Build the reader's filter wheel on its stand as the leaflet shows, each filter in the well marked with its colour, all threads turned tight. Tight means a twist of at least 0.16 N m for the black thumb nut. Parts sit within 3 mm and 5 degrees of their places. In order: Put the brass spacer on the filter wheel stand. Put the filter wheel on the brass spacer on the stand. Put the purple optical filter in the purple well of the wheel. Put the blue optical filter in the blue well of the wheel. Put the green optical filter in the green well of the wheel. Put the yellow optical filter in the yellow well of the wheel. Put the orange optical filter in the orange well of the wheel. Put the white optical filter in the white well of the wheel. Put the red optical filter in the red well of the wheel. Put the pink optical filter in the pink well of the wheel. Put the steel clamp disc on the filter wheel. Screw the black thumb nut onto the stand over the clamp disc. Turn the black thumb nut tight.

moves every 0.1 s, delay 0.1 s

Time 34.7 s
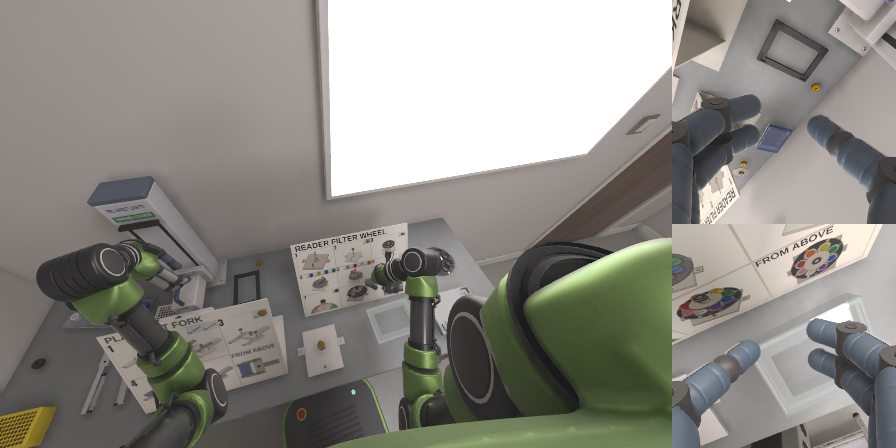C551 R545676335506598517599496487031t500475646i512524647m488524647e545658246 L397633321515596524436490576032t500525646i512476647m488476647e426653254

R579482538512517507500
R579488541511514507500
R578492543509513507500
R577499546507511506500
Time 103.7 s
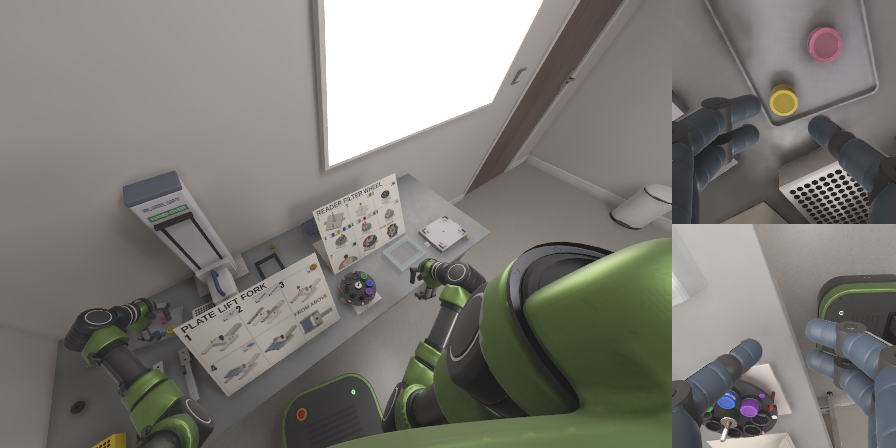C551 R572690338489599505536509407029t500476646i512523646m488523646e540658248 L352703308500600501512499599033t500526646i512476647m488476647e421655241

hold
hold
hold
L502499500
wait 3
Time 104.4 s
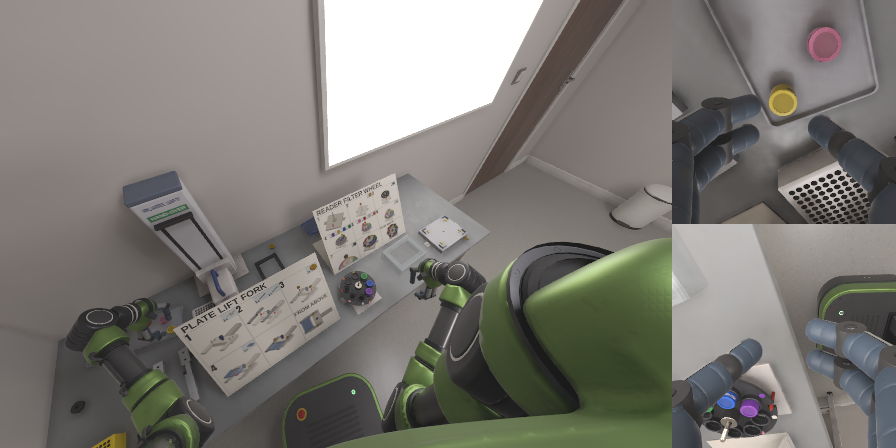C551 R572690338489599505536509407029t500476646i512523646m488523646e540658248 L352703308500600501512499599033t500526646i512476647m488476647e421655241

hold
L501506500499498500500
L501514500499495500500
L501521500
L501524500
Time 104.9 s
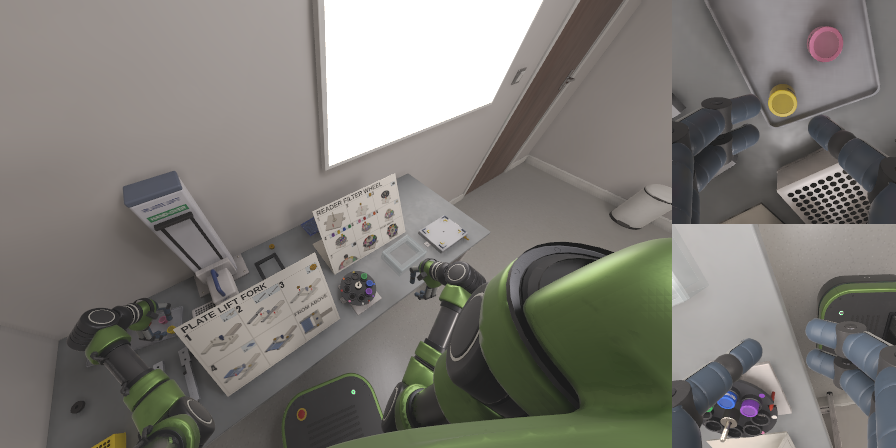C551 R572690338489599505536509407029t500476646i512523646m488523646e540658248 L352705308500600500509500600033t500526646i512476647m488476647e421655241

L501522500
L501518499
L501511499
hold
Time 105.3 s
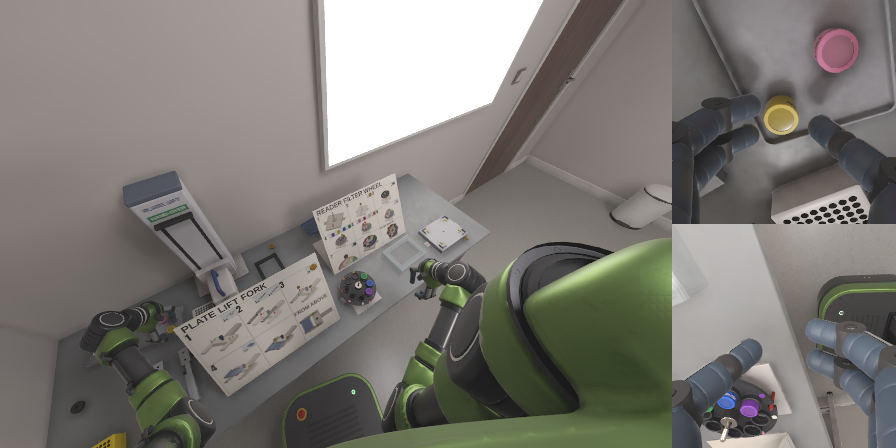C551 R572690338489599505536509407029t500476646i512523646m488523646e540658248 L352712308500600500507500600033t500526646i512476647m488476647e422655241

hold
hold
L501500499500499500500t500496500i500505500m500505500
Lt500495500i500506500m500506500
L500501500500498500500t500495500i500506500m500506500
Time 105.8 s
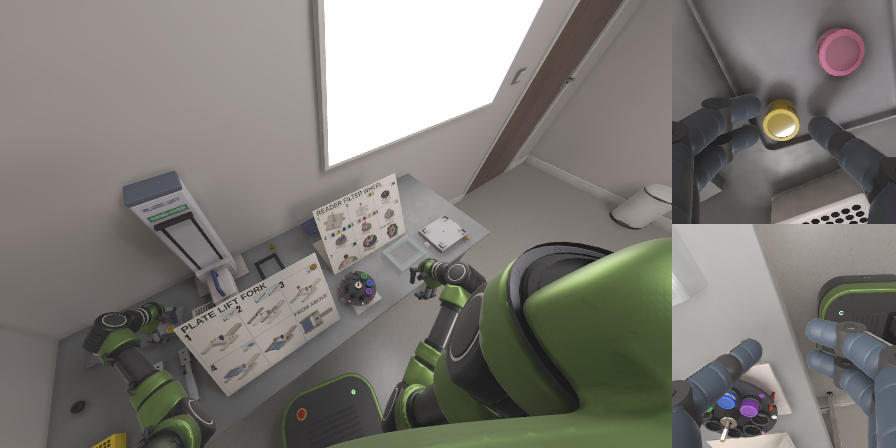C551 R572690338489599505536509407029t500476646i512523646m488523646e540658248 L352713308500600500507500600029t500524646i512478647m488478647e422655241

Lt500495500i500506500m500506500
L500500500500498500500t500495500i500506500m500506500
Lt500495500i500506500m500506500
L501499499500498500500t500499499i500502499m500501499
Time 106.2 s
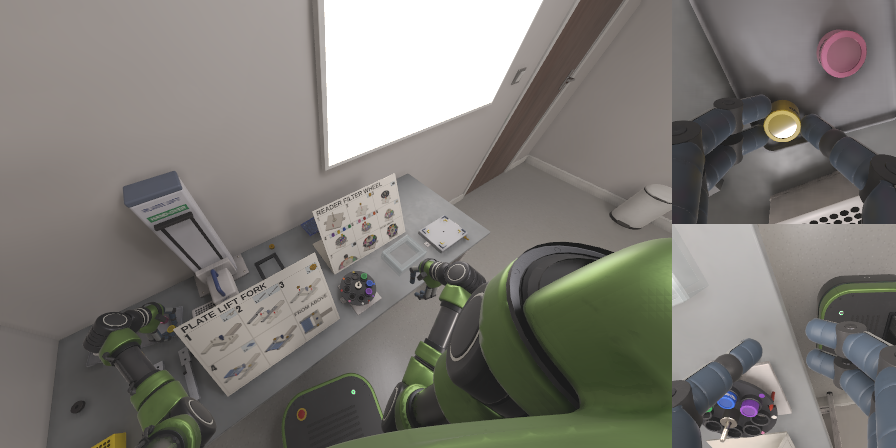C551 R572690338489599505536509407029t500476646i512523646m488523646e540658248 L352713308500600499505501600018t500519646i512484648m488484647e422655241

L501500499500498500500t500496498i500504498m500503498
L501500499500498500500t500492497i500507497m500505498
L500499499500498500500t500490497i500508497m500507498
L500497499500498500500
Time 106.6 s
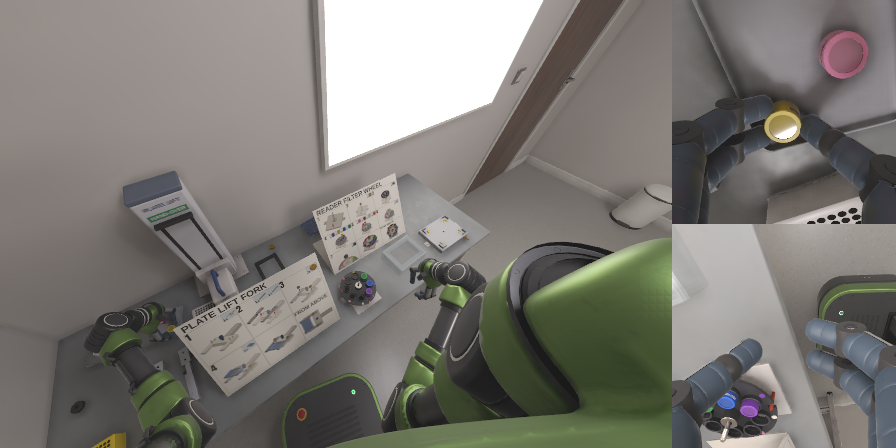C551 R572690338489599505536509407029t500476646i512523646m488523646e540658248 L352713308500600499503501600017t500518645i512484647m488485646e422655241

L500493499
L501483499501503500500
L501470499502507499500
L502453500504512498500
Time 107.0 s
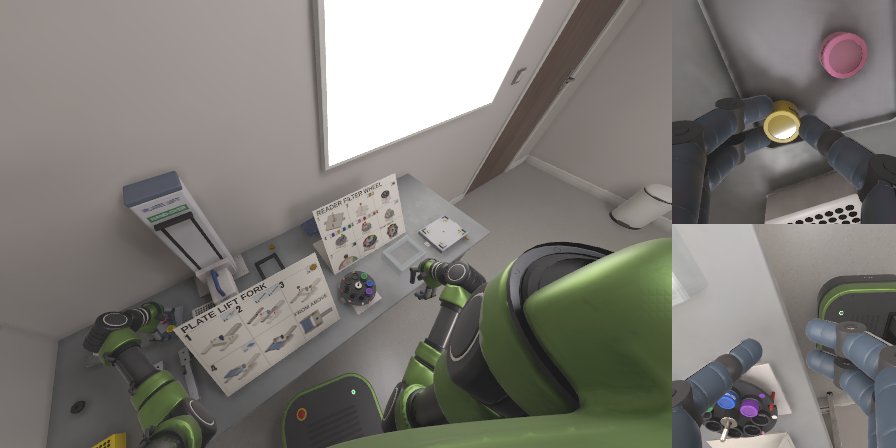C551 R572690338489599505536509407029t500476646i512523646m488523646e540658248 L352711308500600500503500600016t500518645i512484647m488485647e422655241

L505439501505514497500
L513429503506515496500
L521423505507516495500
L531424509507516495500
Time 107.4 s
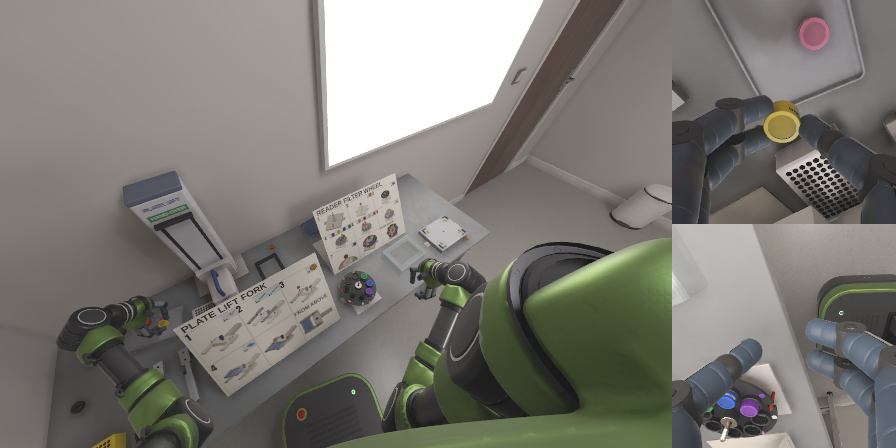C551 R572690338489599505536509407029t500476646i512523646m488523646e540658248 L354692309503600505518494598016t500518645i512484647m488485647e419654242

L541427513506516496500
L551435518505515497500
L559442522504514497500
L565450525503514497500
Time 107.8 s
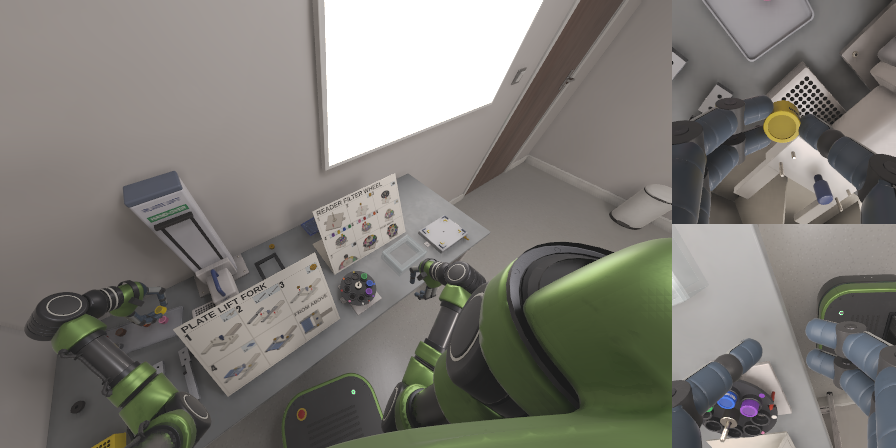C551 R572690338489599505536509407029t500476646i512523646m488523646e540658248 L367670314508599511533487593016t500518645i512484647m488485647e419654244

L569456528503513498500
L572461530502512499500
L574465532502511499500
L575469532501511499500
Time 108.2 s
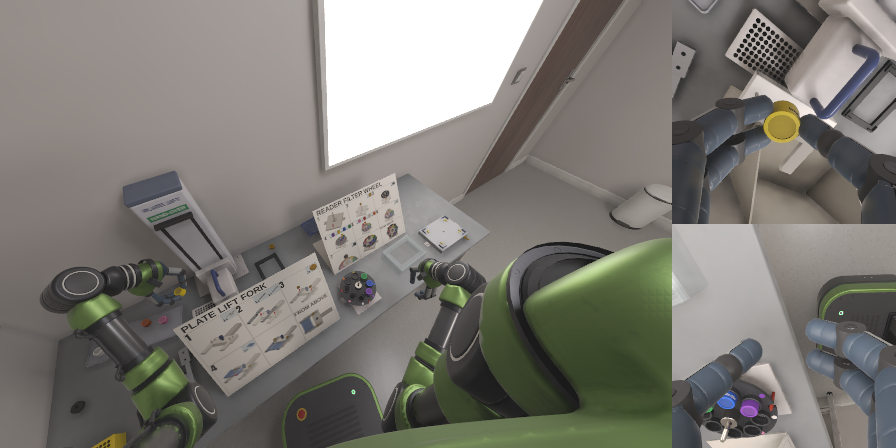C551 R572690338489599505536509407029t500476646i512523646m488523646e540658248 L388656323511599512546484588016t500518645i512484647m488485647e423653249

L576472532500510500500
L576474533499509500500
L577476533499509501500
L577477533499508501500
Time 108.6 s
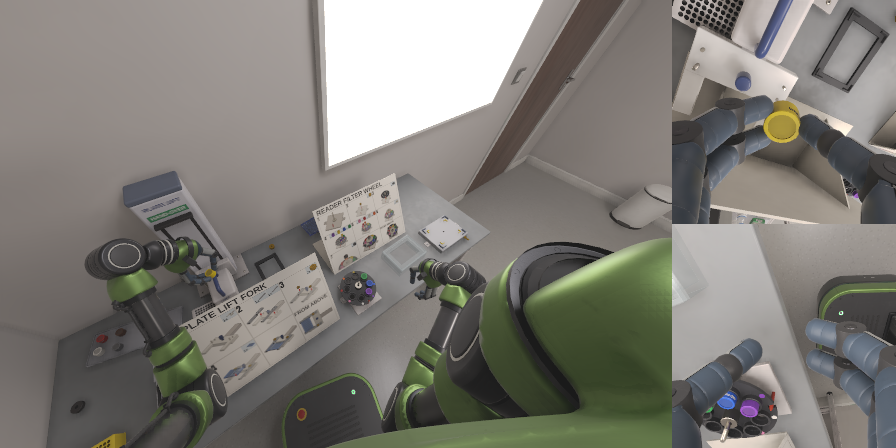C551 R572690338489599505536509407029t500476646i512523646m488523646e540658248 L411648333511599510555485582016t500518645i512484647m488485647e427652257

L578479532499508501500
L578479531498507501500
L579481529498506501500
L580483528498506501500
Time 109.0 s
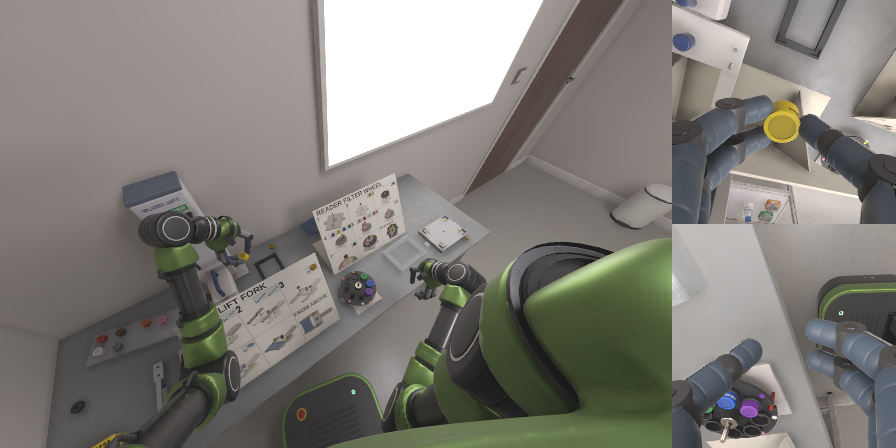C551 R572690338489599505536509407029t500476646i512523646m488523646e540658248 L436641344510599507562488577016t500518645i512484647m488485647e435648268

L581485526498505502500
L581488525497505502500
L582491522497505502500
L583497520497504502500
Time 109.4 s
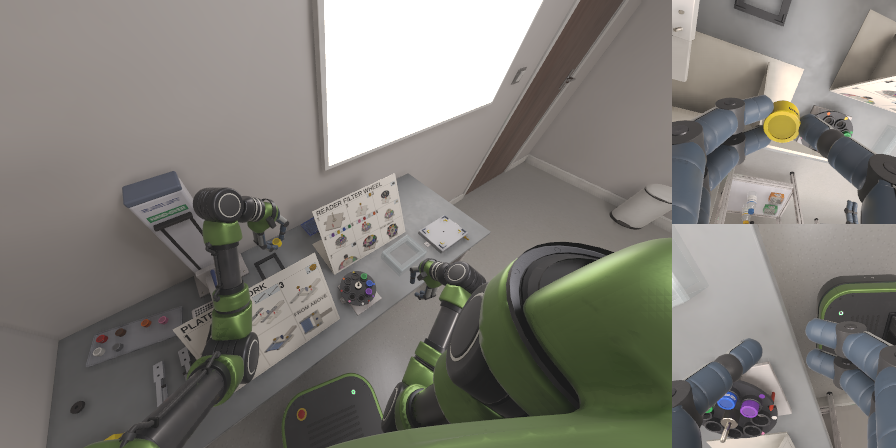C551 R572690338489599505536509407029t500476646i512523646m488523646e540658248 L461637352508600503567492574016t500518645i512484647m488485647e445643277

L583502516498504502500
L583511512498503502500
L581520509498503502500
L576533505499503502500
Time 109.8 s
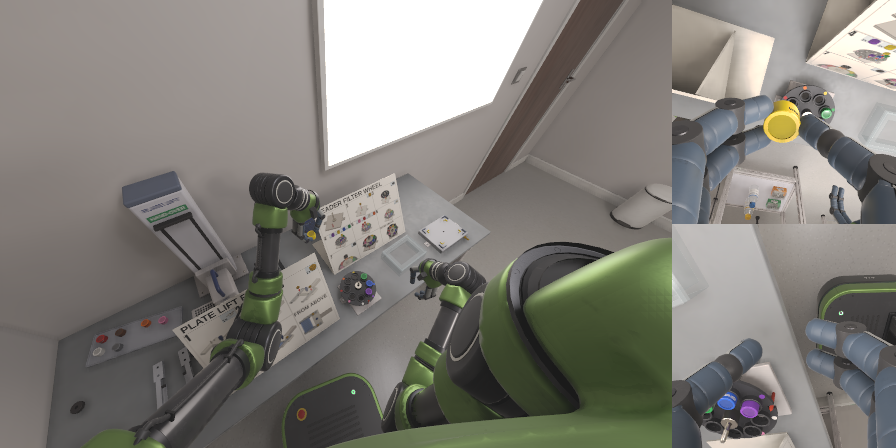C551 R572690338489599505536509407029t500476646i512523646m488523646e539658248 L487638358506600499570497571016t500518645i512484647m488485647e458638281

L569545501499502502500
L559557498500502502500
L549566496
L537574495501501502500
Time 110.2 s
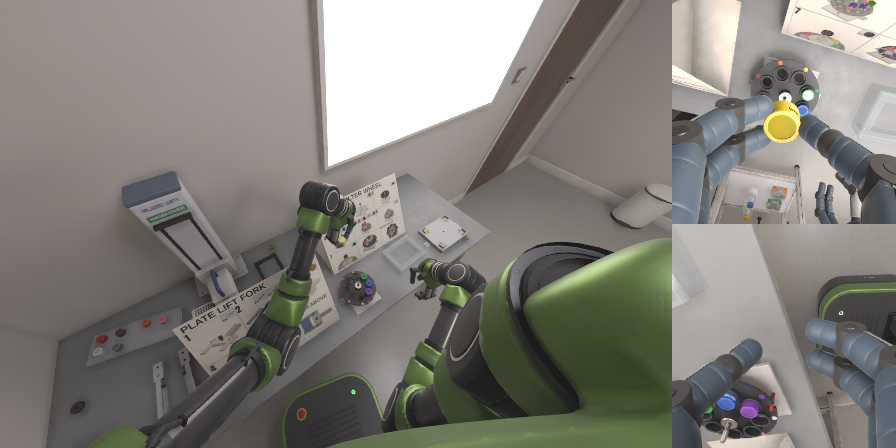C551 R572690338489599505536509407029t500476646i512523646m488523646e539658248 L509652359503600497572500570016t500518645i512484647m488485647e466639278

L528578495
L518576495502501501500
L511571496502501501500
L504559497
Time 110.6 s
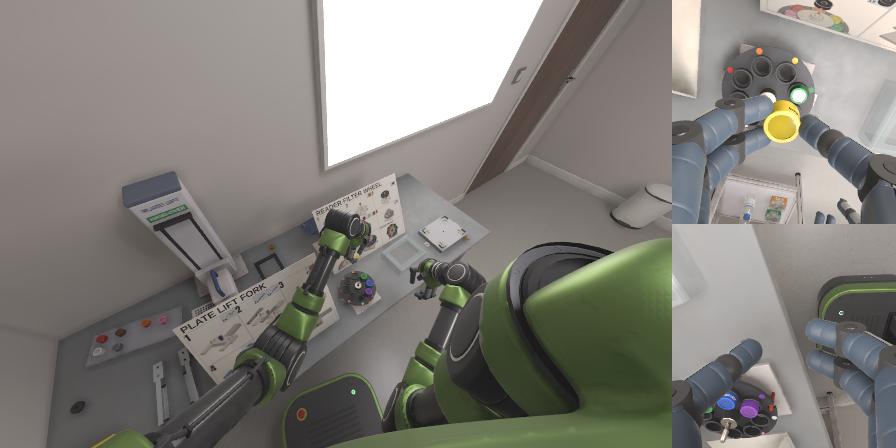C551 R572690338489599505536509407029t500476646i512523646m488523646e539658248 L518676358501600498573501569016t500518645i512484647m488485647e467643272

L501548497502500501500
L500538498502500500500
L499534498
L499532499
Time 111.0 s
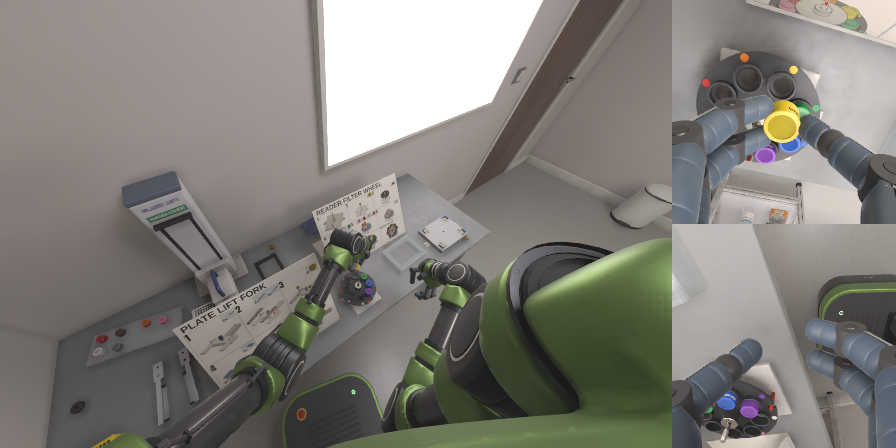C551 R572690338489599505536509407029t500476646i512523646m488523646e539658248 L519692358499600499573501569016t500518645i512484647m488485647e467644270

L499529499
L499520499
L499511499
hold
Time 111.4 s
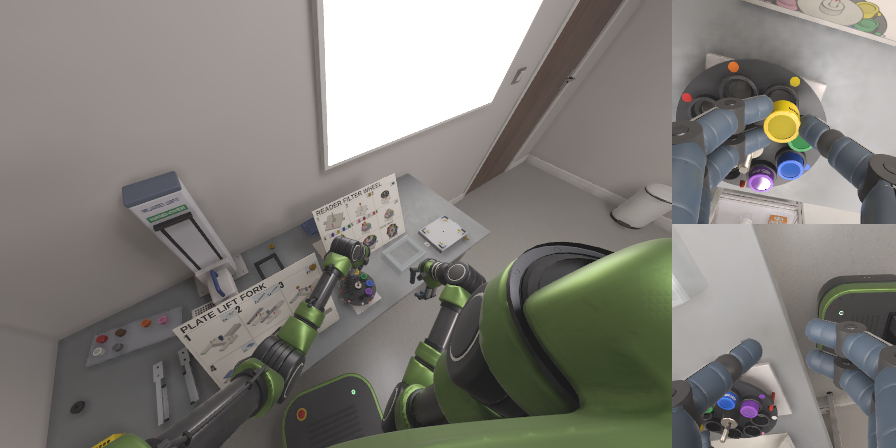C551 R572690338489599505536509407029t500476646i512523646m488523646e539658248 L519700358500600499573501569016t500518645i512484647m488485647e466645269

hold
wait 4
L499499498
L498499498
hold
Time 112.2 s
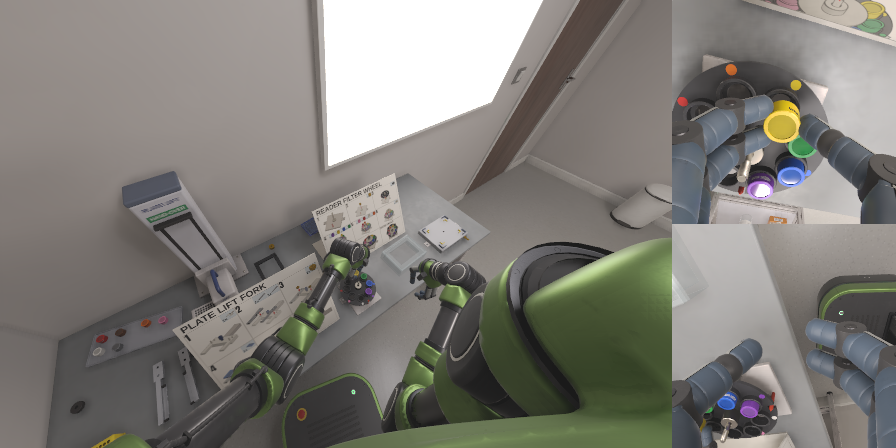C551 R572690338489599505536509407029t500476646i512523646m488523646e539658248 L519701358500600500573500569016t500518645i512484647m488485647e466645269

hold
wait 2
L500502499500500502500
L500505499499500504500
L500507499
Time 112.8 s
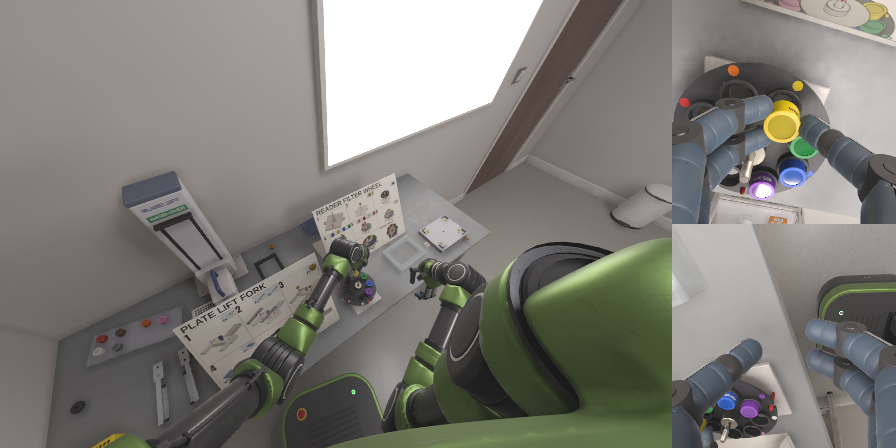C551 R572690338489599505536509407029t500476646i512523646m488523646e539658248 L519701358499600500573501569016t500518645i512484647m488485647e467644269

L500507499
L500507499
L499508498
hold
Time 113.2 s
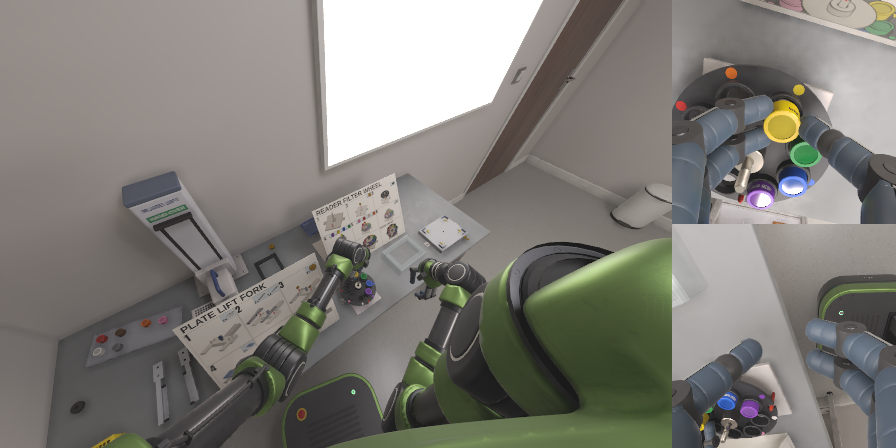C551 R572690338489599505536509407029t500476646i512523646m488523646e539658248 L519704358496600499573504569016t500518645i512484647m488485647e467644270

hold
hold
L499501499500499500500t500494498i500506498m500505498
Lt500498499i500502499m500502499
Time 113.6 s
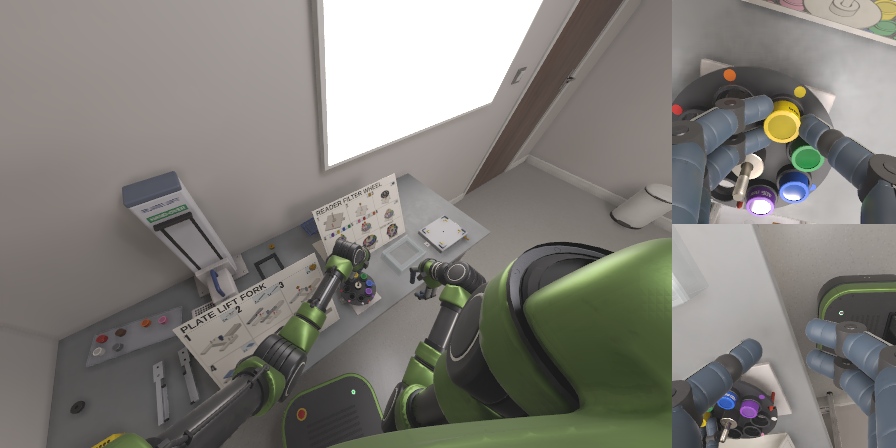C551 R572690338489599505536509407029t500476646i512523646m488523646e539658248 L519705358496600499573504569016t500518645i512484647m488485646e467644270

L500501499500498500500t500501500i500499500m500499500
Lt500502500i500498500m500497500
L499500499501498500500t500503500i500496500m500496501
Lt500504500i500496500m500495501
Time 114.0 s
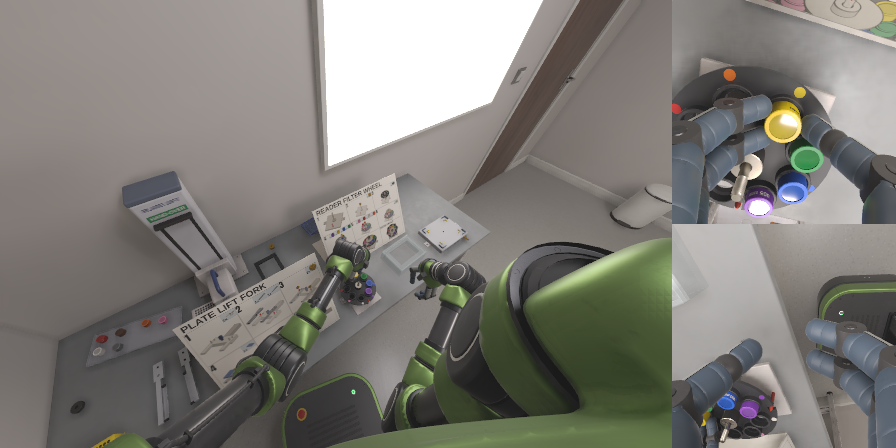C551 R572690338489599505536509407029t500476646i512523646m488523646e539658248 L519705358496600499571504570020t500520646i512482647m488484646e468644270

L499498498500498500500t500503500i500496500m500494501
L499494498t500501500i500497500m500494501
L500483499500501500500i500496500m500497500
L500470499501503500500m500499500
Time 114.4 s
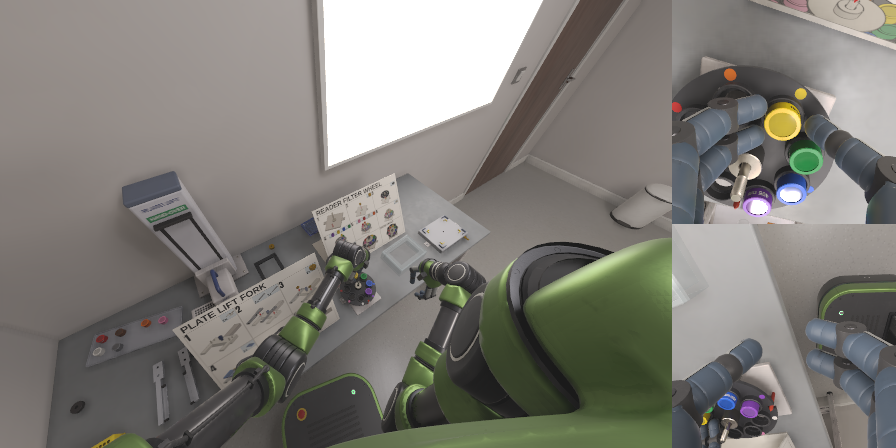C551 R572690338489599505536509407029t500476646i512523646m488523646e539658248 L519704357496600498570504571028t500523646i512479647m488478647e467644270

L499452499501503498500i500499500
L498437499502502497500
L495425499502500496500i500501500
L491418499503499495500
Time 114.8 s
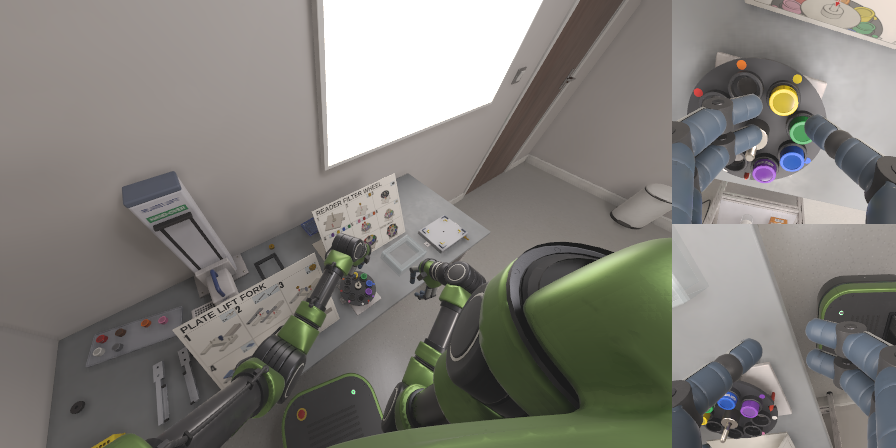C551 R572690338489599505536509407029t500476646i512523646m488523646e539658248 L519690358498600500572501569029t500523646i512477647m488478647e467644269

L485415499503498495500
L478415499504498495500
L469418498504498496500
L459423496504499496500
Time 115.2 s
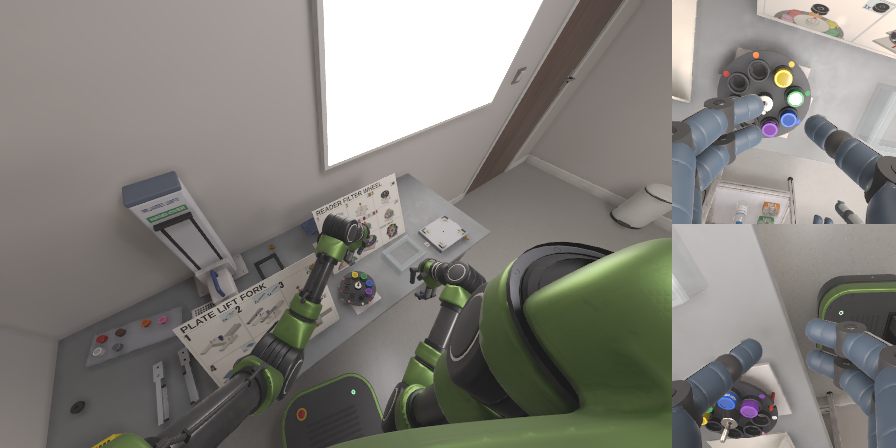C551 R572690338489599505536509407029t500476646i512523646m488523646e539658248 L514664358504600504571494570028t500523646i512478647m488478647e465643272

L448432493505499496500
L438441490505499497500
L428455486505499497500
L422467482505499498500
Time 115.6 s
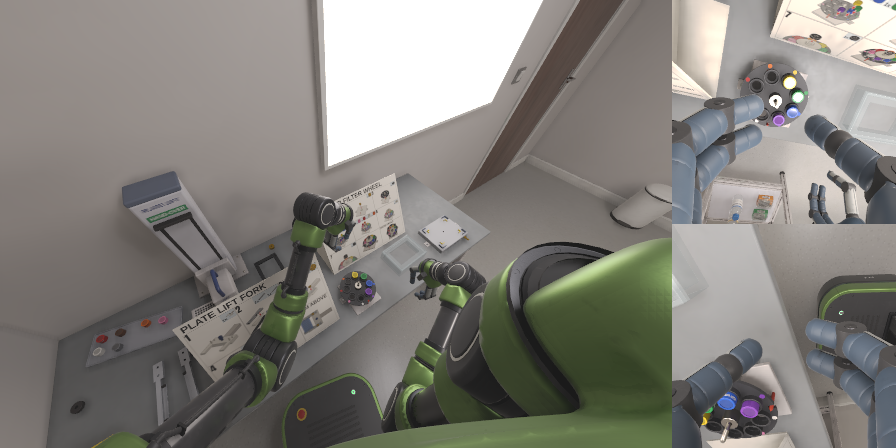C551 R572690338488599505536509407029t500476646i512523646m488523646e539658248 L498642356508599510570487571028t500523646i512478647m488478647e459644274

L418480477505498498500
L416489475505498499500
L415497472504498499500
L416503470504498499500
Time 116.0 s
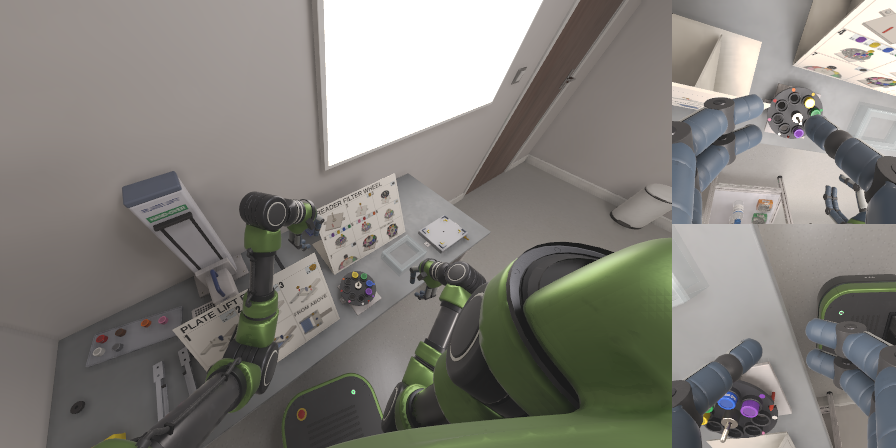C551 R572690338489599505536509407029t500476646i512523646m488523646e540658248 L474636350510598516568481571028t500523646i512478647m488478647e447648269

L417508469504498499500
L418512468504497499500
L419515467504497499500
L419517466503496500500
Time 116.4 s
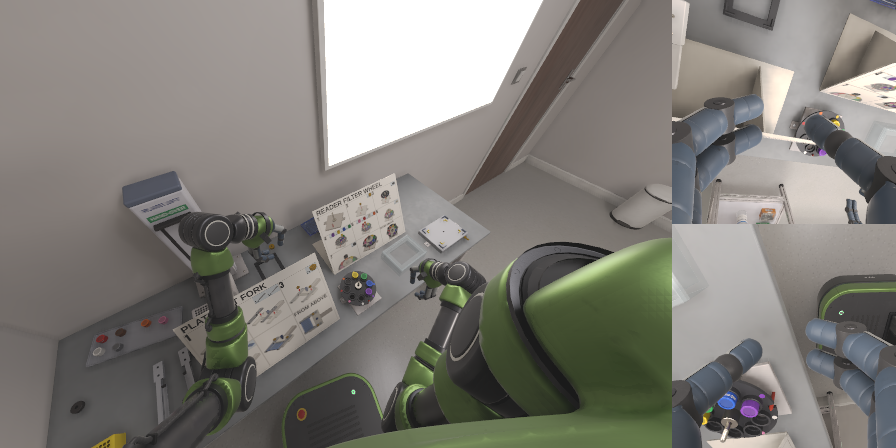C551 R572690338489599505536509407029t500476646i512523646m488523646e540658248 L448638341511597522566476572028t500523646i512478647m488478647e437653258

L420518467502496500500
L421519467502495500500
L421521468502494500500
L421523468501494500500
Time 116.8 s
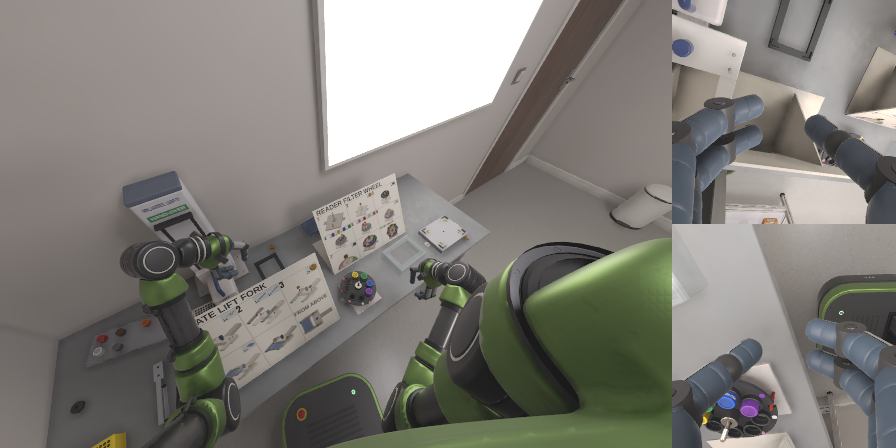C551 R572690338489599505536509407029t500476646i512523646m488523646e540658248 L422644331511596525562474574028t500523646i512478647m488478647e432655247

L421524469500493500500
L422525471500493500500
L422526473499492500500
L422527474498491501500
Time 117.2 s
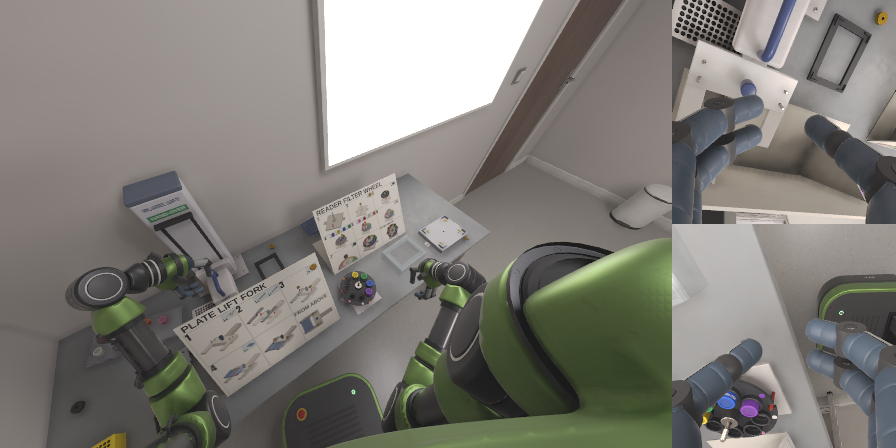C551 R572690338489599505536509407029t500476646i512523646m488523646e540658248 L397651321510596527556472578028t500523646i512478647m488478647e427656242

L421528476497490501500
L421530478496489501500
L421532482496488500500
L422534485495487500500
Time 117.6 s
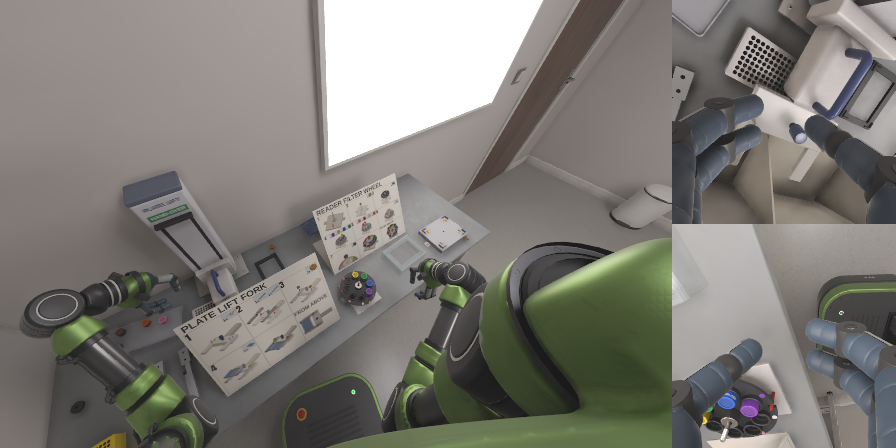C551 R572690338489599505536509407029t500476646i512523646m488523646e540658248 L373661314508597525548475584028t500523646i512478647m488478647e419654242

L423537490493486500500
L424540494492485501500
L428546499491484501500
L432551503490483501500
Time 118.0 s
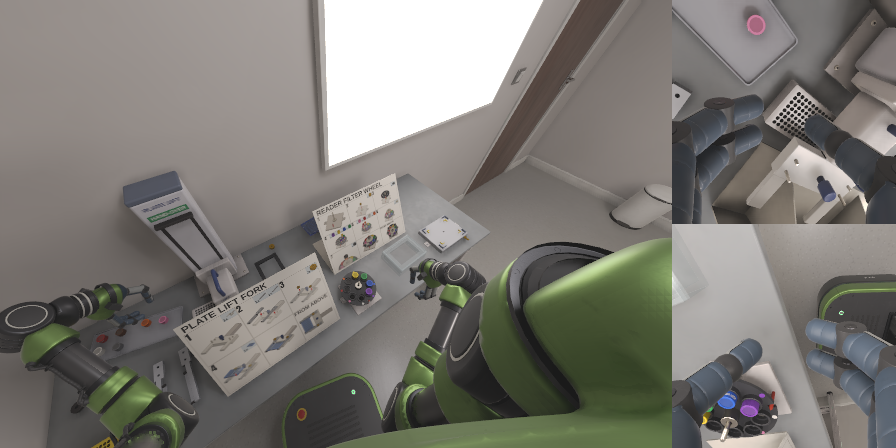C551 R572690338489599505536509407029t500476646i512523646m488523646e540658248 L348673311506598519534480592028t500523646i512478647m488478647e409650245

L442558507489481502500
L451562508488480502500
L467562508488481503500
L480555506490484503500
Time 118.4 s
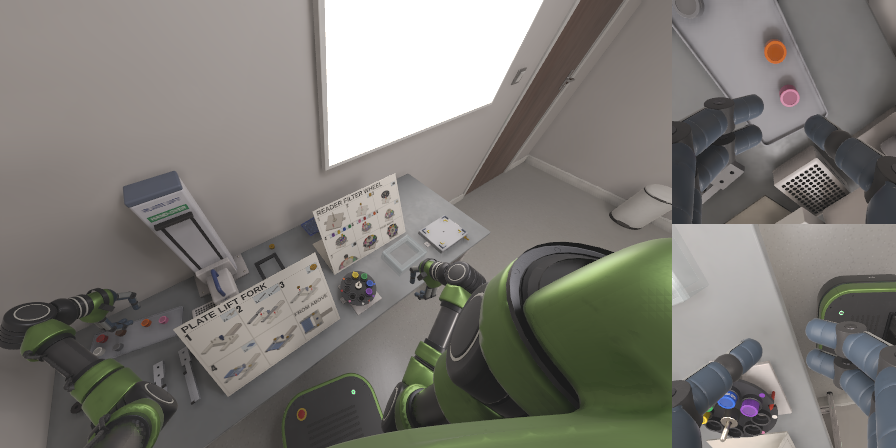C551 R572690338489599505536509407029t500476646i512523646m488523646e540658248 L330691312503600508515491598028t500523646i512478647m488478647e400644249

L491538505493489503500
L497521503
L500507502
hold
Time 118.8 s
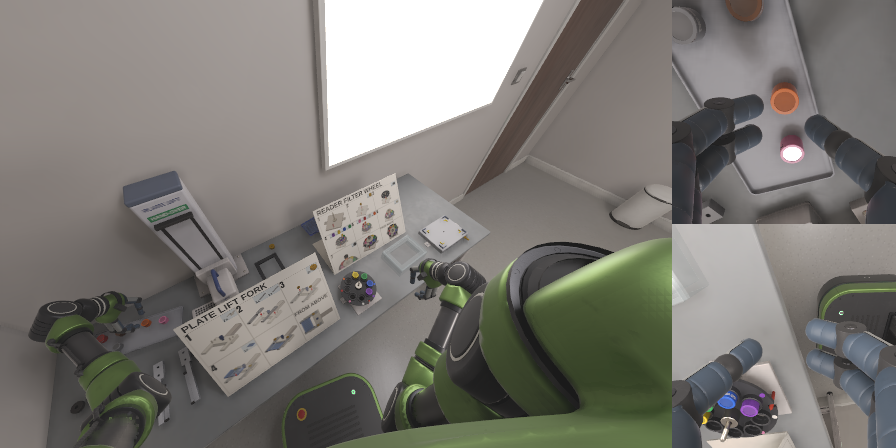C551 R572690338489599505536509407029t500476646i512523646m488523646e540658248 L326703313501600500503500600028t500523646i512478647m488478647e399643251

hold
hold
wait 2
L502499500
hold
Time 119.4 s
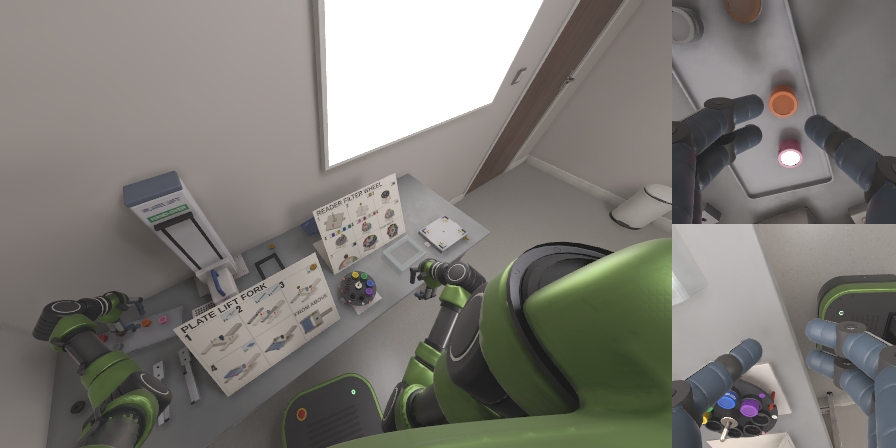C551 R572690338489599505536509407029t500476646i512523646m488523646e540658248 L326704313500600500503500600028t500523646i512478647m488478647e399643251

L502499500
hold
hold
L501505500t500502500i500498500m500498500
L501511500
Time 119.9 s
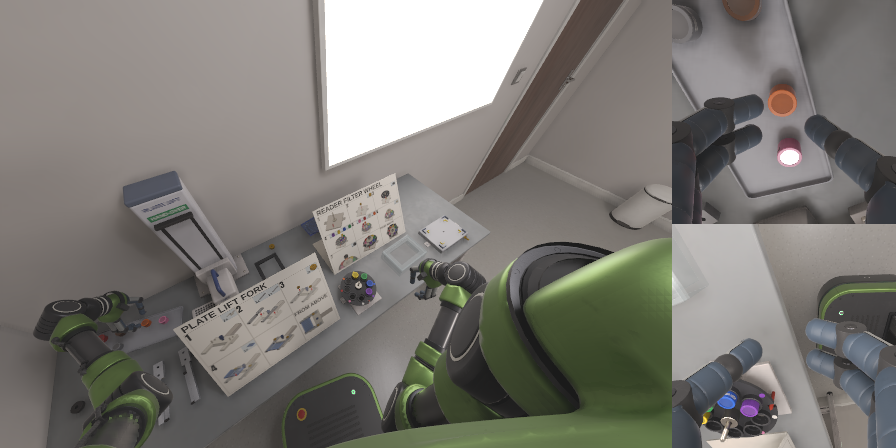C551 R572690338489599505536509407029t500476646i512523646m488523646e540658248 L326704314500600500503500600029t500523646i512478647m488477647e400643252

L501517500
L501519500
L501519500
L501516500
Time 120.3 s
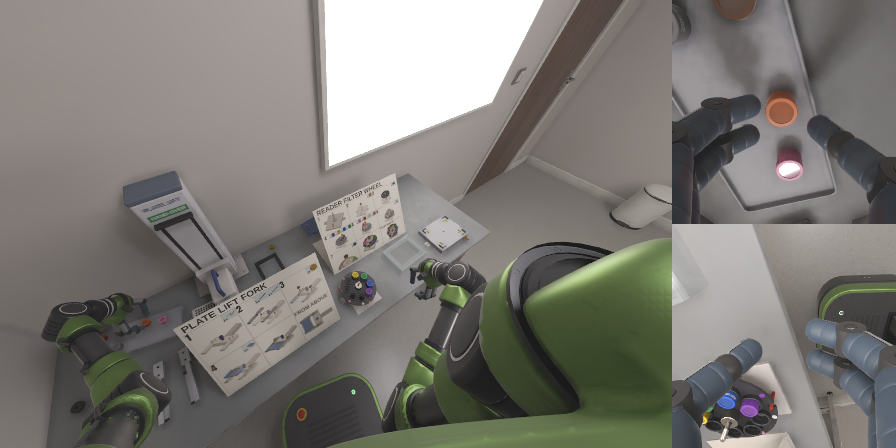C551 R572690338489599505536509407029t500476646i512523646m488523646e540658248 L326710314500600500503500600032t500525646i512476647m488476647e399643252

hold
hold
L501501499
hold
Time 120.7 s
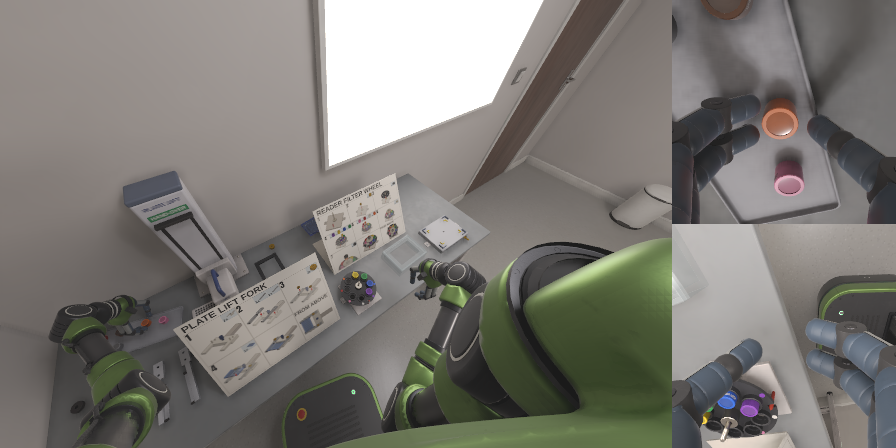C551 R572690338489599505536509407029t500476646i512523646m488523646e540658248 L326713314500600500503500600032t500525646i512476647m488476647e399643252

hold
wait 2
L500499499499499500500t500496500i500505500m500505500
L500499499499498500500t500495500
Lt500495500i500505500m500505500
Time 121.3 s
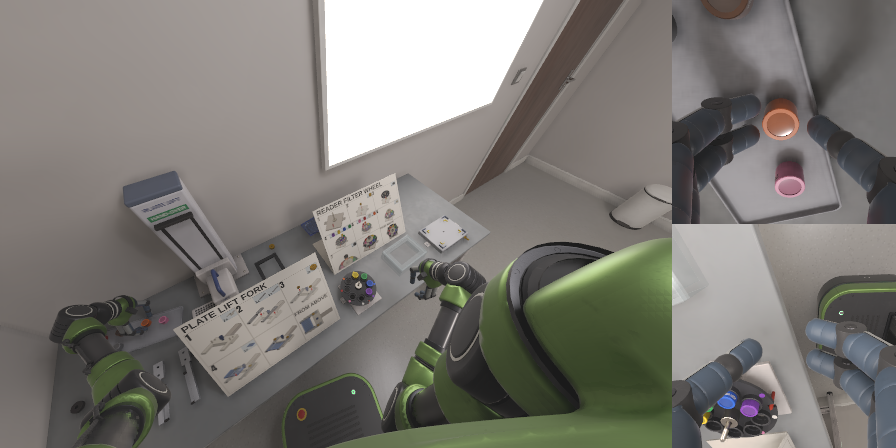C551 R572690338489599505536509407029t500476646i512523646m488523646e540658248 L326713314500600500503500600028t500523646i512478647m488478647e399643252

L501499499500498500500t500495500i500506500m500506500
Lt500495500i500506500m500505500
L501499499501498500500t500495500i500506500m500506500
Lt500498499i500502499m500502499
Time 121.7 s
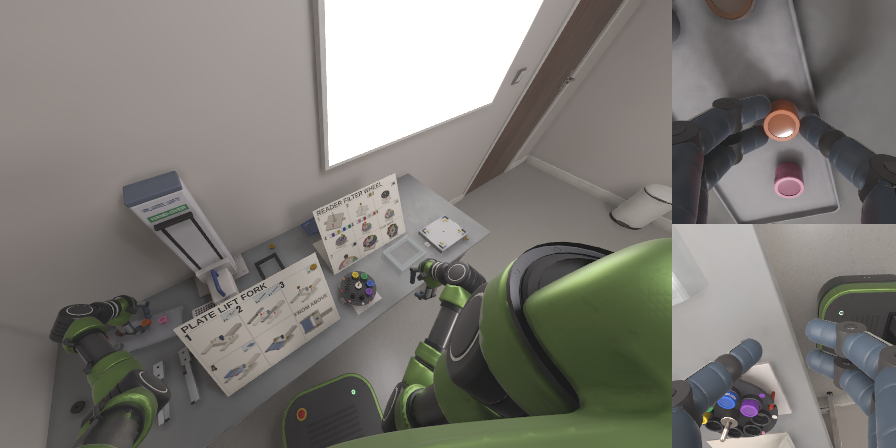C551 R572690338489599505536509407029t500476646i512523646m488523646e540658248 L326713314500600500501500600018t500518646i512483647m488483647e399643252

L501499500500498500500t500495498i500504498m500504498
L501499500500498500500t500491496i500506497m500506497
L501499500500498501500i500507497
L501497500500498501500t500491497m500507498
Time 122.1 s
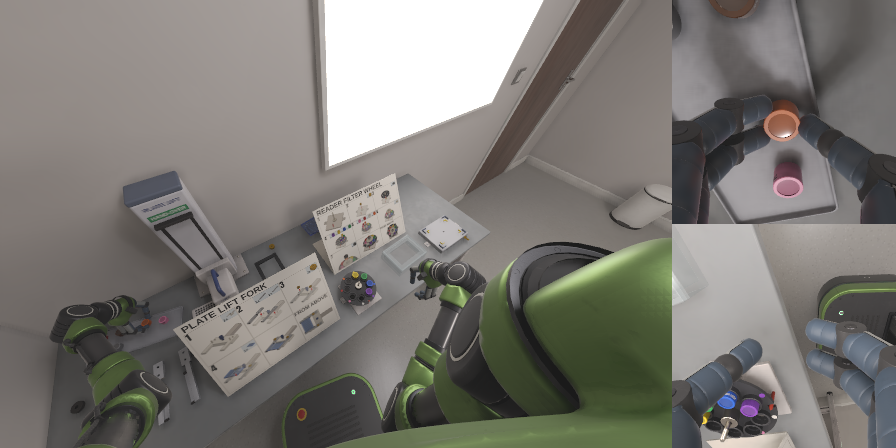C551 R572690338489599505536509407029t500476646i512523646m488523646e540658248 L326713314500600500499500600016t500517645i512484647m488484647e399643252

L501494499i500507498
L501485499500504501500
L500478498499511502500
L498479497498523505500
